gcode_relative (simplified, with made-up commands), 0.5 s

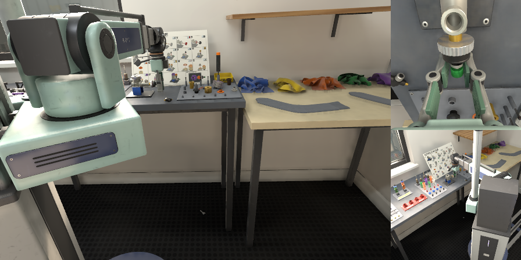R 382 473 884, 1 0 -100, 48 87 0, 19. Base. Camera 68 -543 1161, 39 81 -44, 89 -45 -5

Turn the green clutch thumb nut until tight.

G91 G1 X-2.4 Y-4.2 Z33.1
